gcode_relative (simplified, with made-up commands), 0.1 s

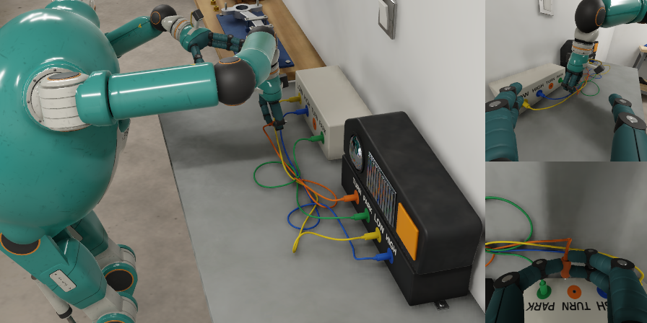R 512 37 63, 13 2 -99, -15 99 0, 5, tips 0 -12 129, 12 9 131, -12 10 131. L 412 195 177, 64 -74 -22, -76 -65 -2, 126, tips 0 75 145, 12 -74 147, -12 -74 147. Base. Camera 278 -1655 1097, 7 83 -55, 99 -11 -4

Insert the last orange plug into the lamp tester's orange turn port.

T1 G91 G1 X16.4 Y8.3 Z-9.1 A0.0 B0.0 C0.0 S0.0
